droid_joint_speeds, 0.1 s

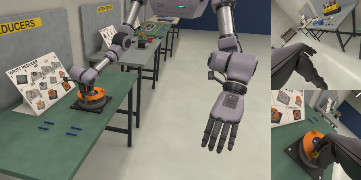R joints 27 1 42 -18 -101 151, 427 -357 97, 1 -1 -100, -86 -50 0, 20, tips 14 29 124, 22 63 125, 5 65 125, -12 43 55, -28 40 51. L joints 22 23 86 23 -72 -2, 593 424 300, 0 0 -100, -100 0 0, 96, tips 15 12 123, 26 -105 124, 5 -106 125, -16 -106 122, -40 -102 103. Torso joints 732. Base. Camera 1125 490 692, -73 -50 -46, -57 82 3

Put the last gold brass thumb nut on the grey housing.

[0.07, 0.02, -0.11, 0.13, -0.01, 0.21, 0.95, 0.000, 0.000, 0.000, 0.000, 0.000, 0.000, 0.000, 0.000, 0.000, 0.000, 0.000, 0.000, 0.000, 0.000, 0.000, -0.01, 0.01, 0.01, 0.00, 0.00, 0.00, 0.00, 0.000, 0.000, 0.000, 0.000, 0.000, 0.000, 0.000, 0.000, 0.000, 0.000, 0.000, 0.000, 0.000, 0.000, 0.000, 0.000, 0.000, 0.000, 0.00]
